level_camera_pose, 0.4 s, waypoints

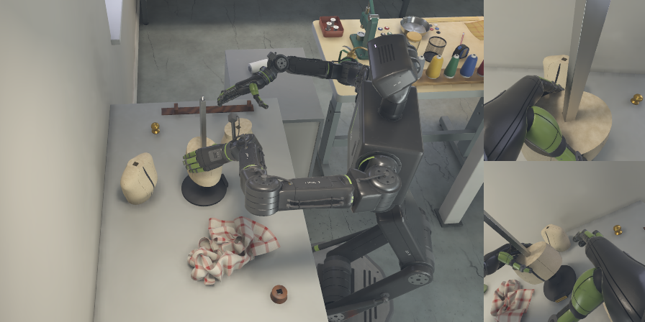R 58 1276 1389, -12 40 -91, -99 5 15, 96, tips 15 -36 106, 21 130 107, 3 130 108, -13 130 105, -31 125 84. L -74 1323 1203, -25 76 60, 92 1 38, 96, tips 15 19 120, 21 -103 125, 4 -104 126, -13 -103 122, -28 -100 104. Base. Camera 1509, 3 75 67, 100 -4 0
R514819597488540409401505515096t500500500i500500500m500500500r500500500l500500500 L481831551475576560592501538096t500500500i500500500m500500500r500500500l500500500 B500500500

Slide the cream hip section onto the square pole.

R515819597488540409401505515096i500500501r500500499 L481835551474576560592501538093t500496501i500505501m500501500r500502500
